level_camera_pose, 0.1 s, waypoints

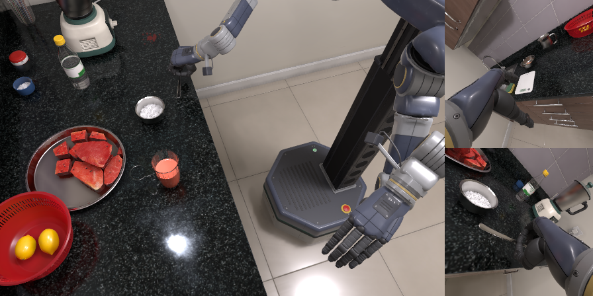R -160 892 861, -20 97 13, -97 -22 9, 0, tips 17 39 106, 19 50 107, 6 43 70, -10 41 62, -21 40 57. L 243 689 212, -28 94 -21, 69 34 63, 96, tips 15 12 123, 21 -106 124, 4 -106 125, -13 -107 122, -28 -104 102. Camera 954, -1 85 53, 100 1 0
R460723465480597513403478509000t500500500i500500500m500500500r500500500l500500500 L561672303472594479569534563096t500500500i500500500m500500500r500500500l500500500

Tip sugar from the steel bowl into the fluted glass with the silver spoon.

R457718458482598502402482507001t501505497i501496497m500500499
